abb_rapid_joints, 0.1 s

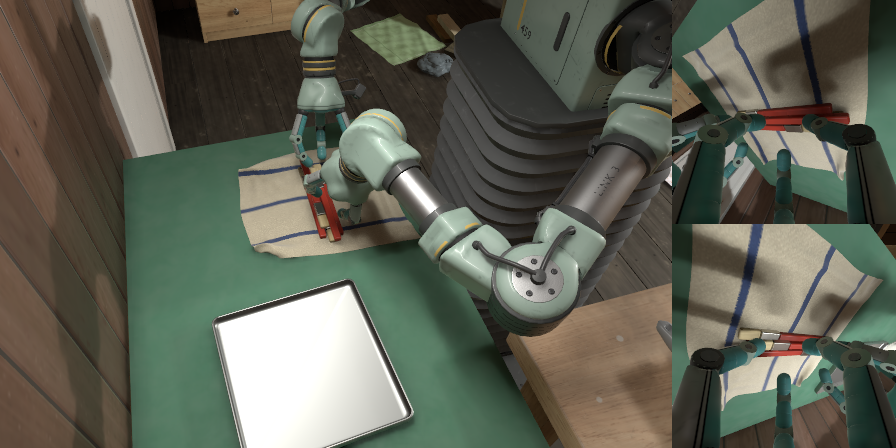R joints 62 33 -68 110 -131 89 142, 469 -32 63, 7 48 -88, 12 87 48, 48, tips 0 -32 146, 28 16 146, -27 16 146. L joints 64 40 -71 114 -128 84 148, 467 73 63, 11 -46 -88, -19 86 -47, 48, tips 0 32 147, 28 -16 147, -27 -16 147. Torso joints 374. Base. Camera 613 714 753, -14 -63 -76, -98 22 0
T_ROB_R: MoveAbsJ [62.4,33.1,-68.1,110.2,-130.7,88.8,142.0], vmax, fine, tool0;
T_ROB_R: g_MoveTo 48.0;
T_ROB_R: Set_thumb [0.0,-32.2,146.3];
T_ROB_R: Set_index [27.7,16.2,146.4];
T_ROB_R: Set_middle [-27.5,15.7,146.4];
T_ROB_L: MoveAbsJ [64.3,40.0,-71.2,114.2,-128.5,84.2,147.7], vmax, fine, tool0;
T_ROB_L: g_MoveTo 48.2;
T_ROB_L: Set_thumb [0.0,32.3,147.0];
T_ROB_L: Set_index [27.8,-16.4,146.9];
T_ROB_L: Set_middle [-27.5,-16.0,146.6];
Set_torso [374.0];
Set_base [0.0,0.0,0.0];

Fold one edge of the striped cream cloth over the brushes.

T_ROB_R: MoveAbsJ [71.0,28.7,-74.0,96.8,-127.2,94.2,127.6], vmax, fine, tool0;
T_ROB_R: g_MoveTo 48.5;
T_ROB_R: Set_thumb [0.0,-32.0,146.9];
T_ROB_R: Set_index [27.9,16.4,146.7];
T_ROB_R: Set_middle [-27.5,15.8,146.3];
T_ROB_L: MoveAbsJ [72.7,35.0,-77.0,100.5,-124.4,90.7,132.0], vmax, fine, tool0;
T_ROB_L: g_MoveTo 48.3;
T_ROB_L: Set_thumb [0.0,32.7,146.8];
T_ROB_L: Set_index [28.0,-16.6,147.0];
T_ROB_L: Set_middle [-28.3,-15.9,146.7];
Set_base [0.1,0.1,0.0];
